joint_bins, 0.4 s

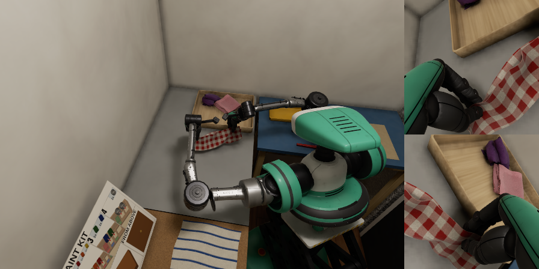R joints 122 -5 -88 79 72 -90 85, 527 172 902, -9 2 -100, 100 -3 -9, 0, tips 15 40 124, 25 50 125, 7 51 126, -10 43 56, -22 42 51. L joints 117 82 -85 105 92 -72 8, 548 362 900, -9 1 -100, -95 29 9, 0, tips 15 -37 124, 21 -51 126, 7 -49 126, -10 -43 56, -22 -42 51. Torso joints 112. Base. Camera -279 659 1861, 63 -25 -73, -37 -93 0

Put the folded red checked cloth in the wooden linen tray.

127 144 123 139 133 110 168 1 128 128 128 128 128 128 128 128 128 128 128 128 128 128 128 119 73 130 75 147 127 78 0 128 128 128 128 128 128 128 128 128 128 128 128 128 128 128 128 128 128 128
